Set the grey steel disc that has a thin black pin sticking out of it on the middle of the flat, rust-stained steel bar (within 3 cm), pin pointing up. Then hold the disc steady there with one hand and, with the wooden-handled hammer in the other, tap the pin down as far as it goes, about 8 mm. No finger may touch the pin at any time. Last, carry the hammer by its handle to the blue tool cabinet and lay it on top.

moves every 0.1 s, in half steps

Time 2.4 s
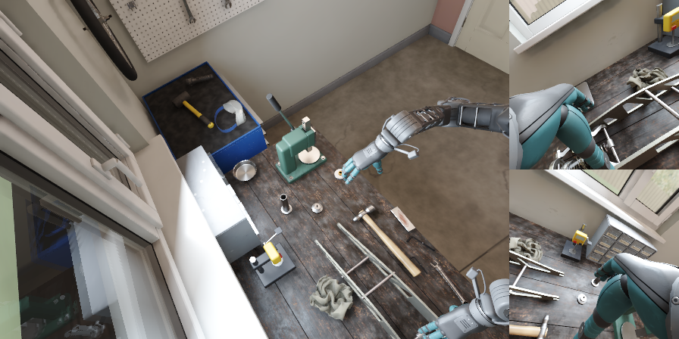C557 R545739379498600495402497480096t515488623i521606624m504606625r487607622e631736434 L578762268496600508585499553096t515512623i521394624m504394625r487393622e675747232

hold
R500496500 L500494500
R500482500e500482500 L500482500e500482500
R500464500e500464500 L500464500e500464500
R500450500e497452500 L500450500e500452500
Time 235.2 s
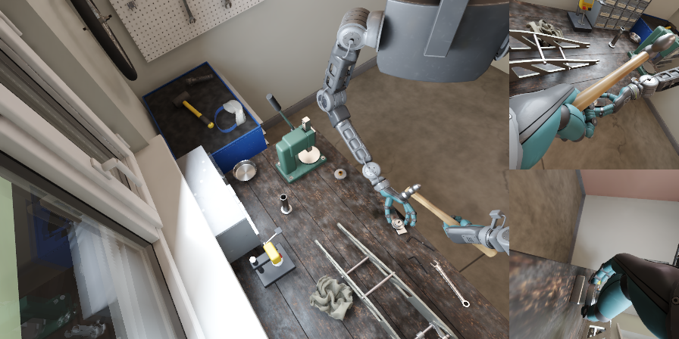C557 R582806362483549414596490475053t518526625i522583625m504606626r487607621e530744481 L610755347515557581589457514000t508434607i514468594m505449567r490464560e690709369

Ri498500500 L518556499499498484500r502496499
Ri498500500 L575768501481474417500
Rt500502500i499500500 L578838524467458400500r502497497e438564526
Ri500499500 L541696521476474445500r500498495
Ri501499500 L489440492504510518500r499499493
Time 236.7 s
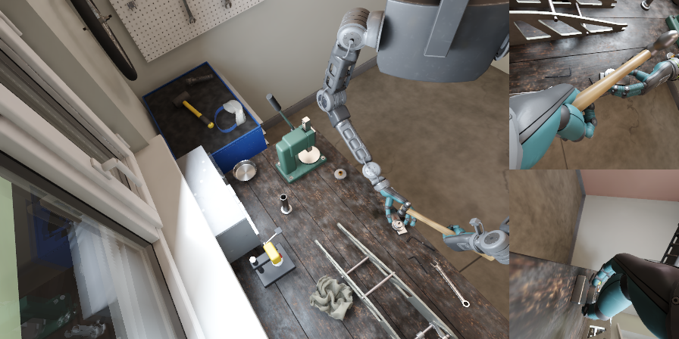C557 R582806361483548414596490475051t518528625i520583625m504606626r487607621e530744481 L617781345527557578571434524000t508434607i514468594m505449567r491463561e686712370

Rt500502499 L418478495506500508500
L395526503500492494500
L405520496497492494500r499498496
Rt501501500 L446508494r499499495
Rt501501500i500499500
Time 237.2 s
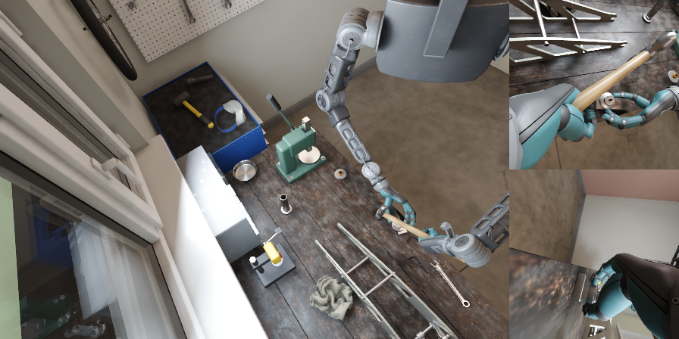C557 R581806362482549414596491475050t518530625i521583626m504606626r487607621e530744481 L599785344526556579567430527000t508434607i514468594m505449567r490463560e669714367

hold
hold
Rt500498500i500503500
Rt498483500i500505500
hold
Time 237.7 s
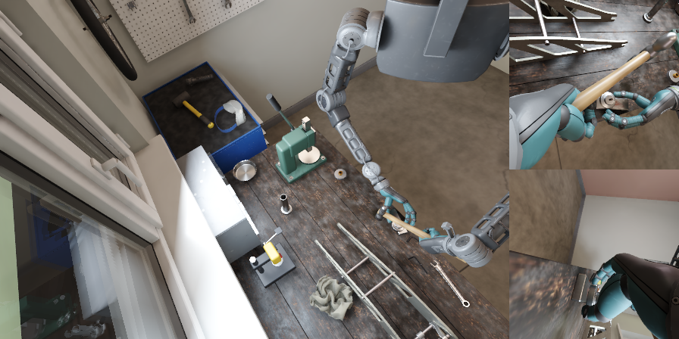C557 R582806362483549414596490475059t517522625i521586626m504606626r487607621e530744481 L599785344526556579567431527000t508434607i514468594m505449567r490464560e669714367

hold
hold
hold
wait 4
R501498490
R500496480
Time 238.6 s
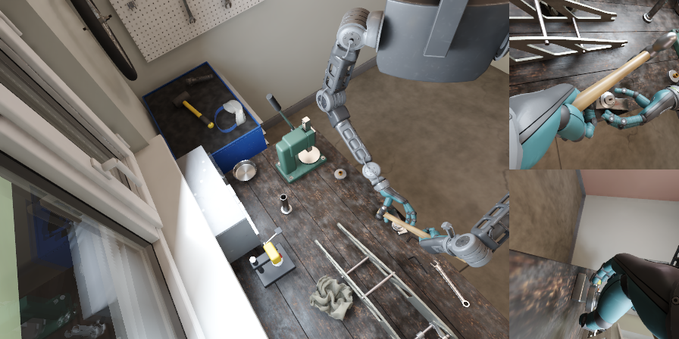C557 R582806361483549414596490475068t516514625i521588626m504606626r487607621e530744481 L599785345526556579567431527000t508434607i514468594m505449567r490464560e669714367

R501496473
R501500476
R503502486
hold
R500500500
hold
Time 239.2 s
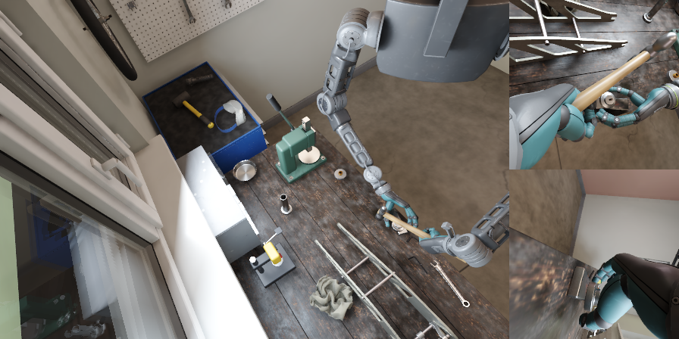C557 R582806357483549414596491475068t516514625i521588626m504606626r487607621e530744476 L599785344526556579567431527000t508434607i514468594m505449567r490464560e669714367

Rt500503500i500493500
Rt501511500i500491500
hold
Ri500497500
Rt501506500i500497500
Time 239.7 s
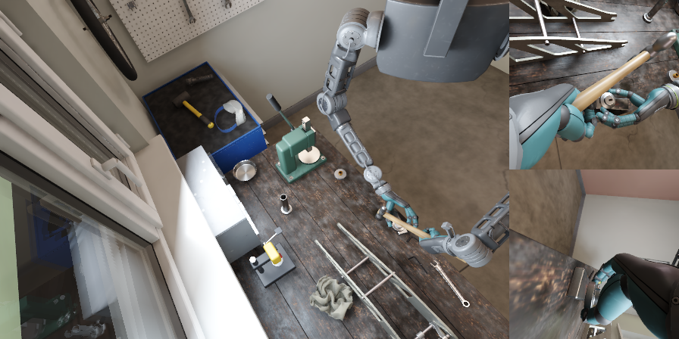C557 R582806357483549414596490475057t517522625i521581626m504606626r487607621e530744476 L599785344526556579567431527000t508434607i514468594m505449567r490464560e669714367

Rt501508498i500495499
Ri500493499
Ri500491499
Ri500489499
Ri500488499
Rt501507499i499488499
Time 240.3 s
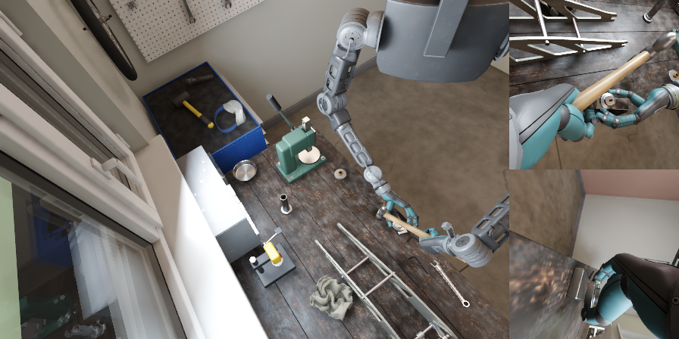C557 R582806357483549414596490475055t518523624i521580625m504606626r487607621e530744476 L599785344526556579567431527000t508434607i514468594m505449567r490464560e669714367

hold
hold
hold
hold
hold
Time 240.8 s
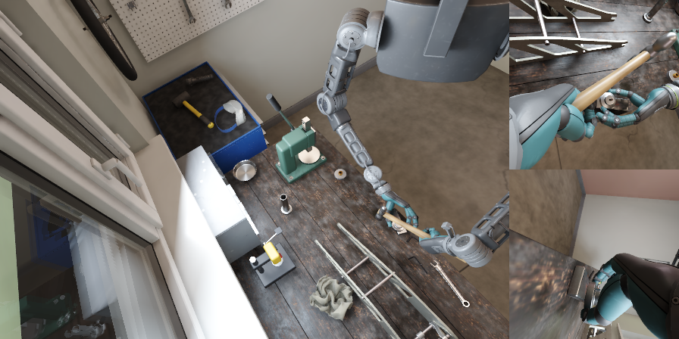C557 R582806357483549414596491475056t518522625i521579625m504606626r487607621e530744476 L599785344526556579567431527000t508434607i514468594m505449567r490464560e669714367

hold
R500500508
R501500516
R500500523
R500500523
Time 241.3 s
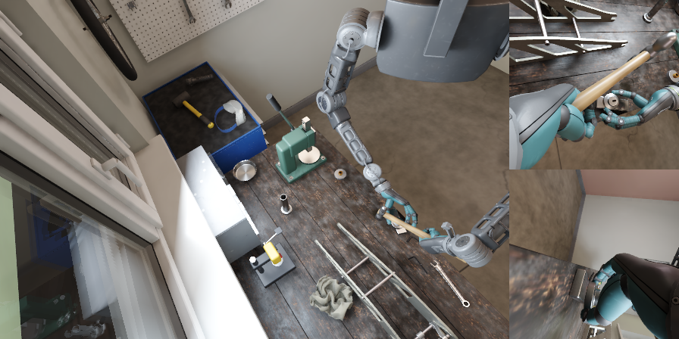C557 R582806360482549414596491475056t517521625i521578625m504606626r487607621e530744479 L599785344526556579567431527000t508434607i514468594m505449567r490464560e669714367

R501500521
R501502518
R500502511
hold
hold
R500500500
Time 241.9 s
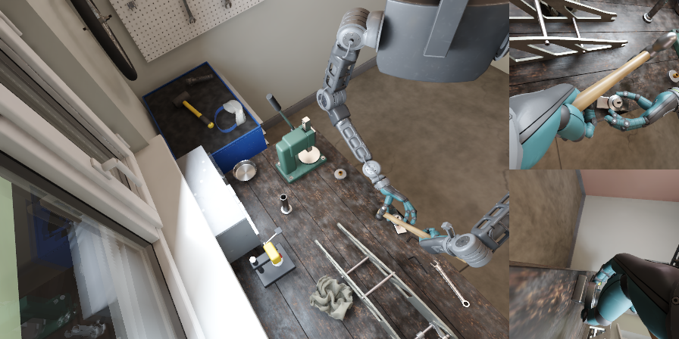C557 R582806364483549414596490475056t517521625i520578625m504606626r487607621e531744483 L599785344526556579567431527000t508434607i514468594m505449567r490464560e669714367

Rt499491500i500508500
Rt498486499i500513500
Rt499487499i499514500
Ri500507499
Rt500502500i500499500
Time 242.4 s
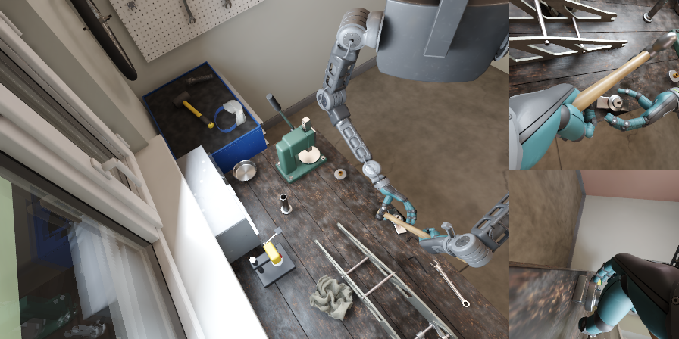C557 R582806364482549414596491475076t516508624i520591625m504606626r487607621e530744483 L599785344526556579567431527000t508434607i514468594m505449567r490464560e669714367

Rt501505501i501496500
Rt501506501i501496501
Ri501497500
Rt500502500
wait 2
R500498500
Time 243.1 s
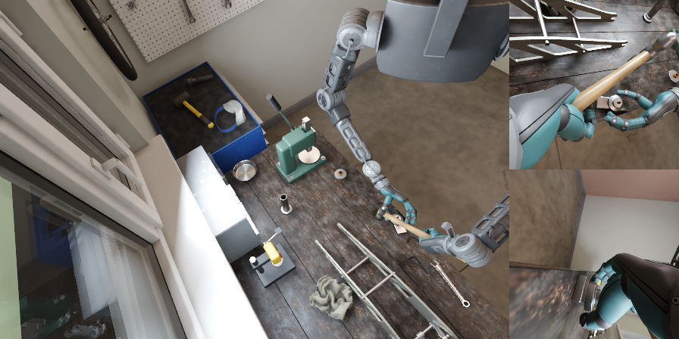C557 R582806364482549414596490475067t516514625i521586625m504606626r487607621e530744483 L599785344526556579567431527000t508434607i514468594m505449567r490464560e669714367

R500496503 L500498500
R501492504 L507498501500500503500
R501488507 L518500504499498501500
R501484510 L542504508499498499500
R503480514 L561506513497498497500
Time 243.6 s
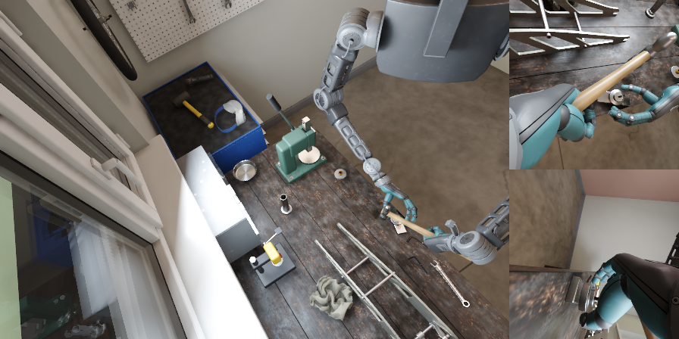C557 R583803366482549414596491475067t516515625i521586625m504606626r487607621e528743483 L605785346527556578565429529000t508434607i514468594m505449567r490464560e673714368

R506480520 L574508517496498496500
R507480521 L575510518496498496500
R509482523e482492513 L564512515497498497500
R509484523e484492513 L550514513499498499500
R506486520e487494513 L528516506
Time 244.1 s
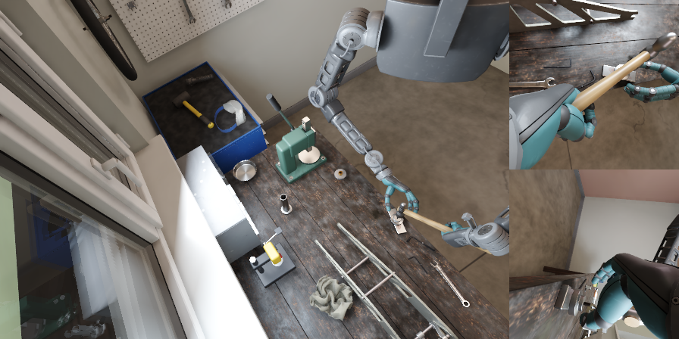C557 R585798371482549414596490475067t516515625i521586625m504606626r487607621e522741486 L621789350529557577560427532000t508434607i514468594m505449567r490464560e689713372

R504492518e493496513 L513518501501500501500
R504494513e496498510 L500516500
R503496508e499498507 L497510500500500503500
Re500500503 L500504500
L501500499
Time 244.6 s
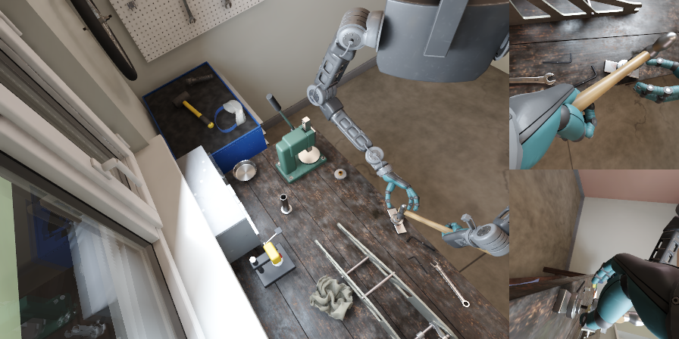C557 R585797374482549414596490475067t516515625i521586625m504606626r487607621e521740489 L622792350529557577559426532000t508434607i514468594m505449567r490464560e688714372

hold
hold
L487450496507508521500
L470388493514518542500e520476489
L439286493517524579500e541460487
L429246500519522592500
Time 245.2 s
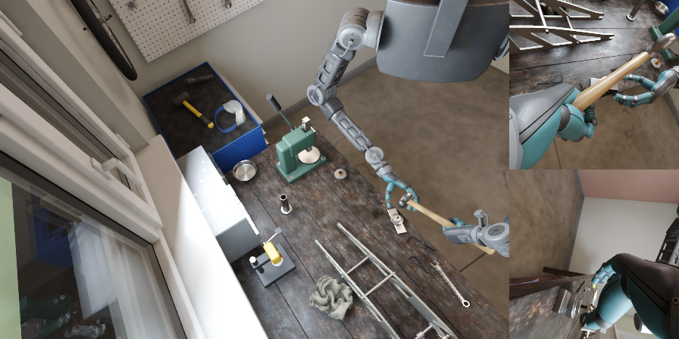C557 R585797374482549414596490475067t516515625i521586625m504606626r487607621e521740489 L616771350522558578579443520000t508434607i514468594m505449567r490464560e693710371

L482426499506506528500
L547678498493484445500
L572830521479464408500r500498498
L557804534469462421500r500497497e438566528
L513572510489492483500r501497497e490510504
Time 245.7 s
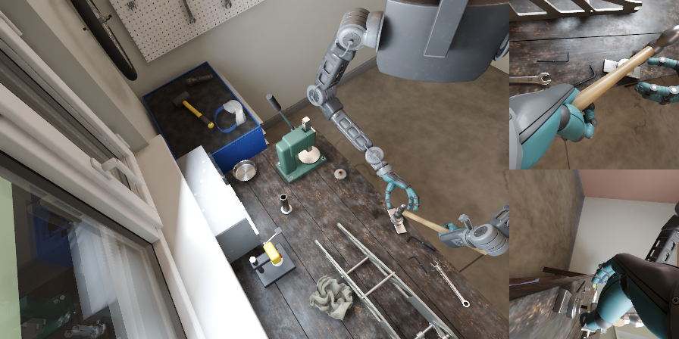C557 R585797374482549414596490475067t516515625i521586625m504606626r487607621e521740488 L621803353528559576556426536000t508434607i513468594m505448567r490463561e686717374

L473324476517522545500e540454477
L439176468524536592500r501499494e568432474
L425188490521530600500r500499494
L482420501507508530500
L547680501493486445500
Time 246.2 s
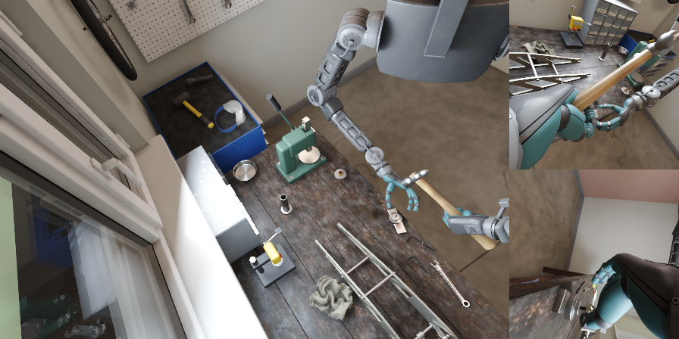C557 R585797373483548414596490475067t516515625i521586625m504606626r487607621e521740489 L611756349514560579589458516000t508434607i514468594m505449567r491463560e695708370

L574828520477464407500r499499498
L555802532469462421500r498497498e438564526
L514572508490492482500r498497498
L476348476517522537500
L452322463517524542500r499499495
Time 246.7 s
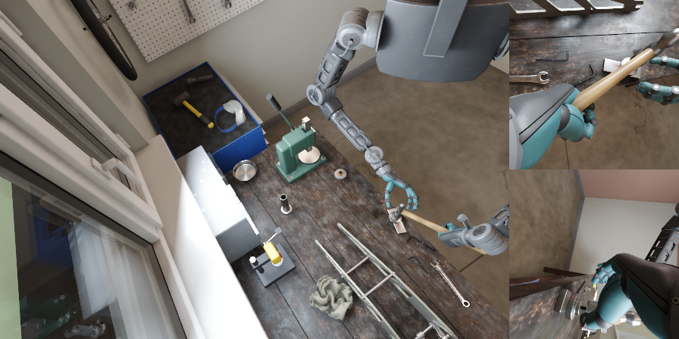C557 R585797374482549414596490475067t516515625i521586625m504606626r487607621e521740489 L620791351527557577565430530000t508434607i514468594m505449567r489463561e689714372

L432424483507510521500i495504490r501499494
L407508500501496501500
L391522499499492499500r502499498
L421512492r502498497
Lr502498496
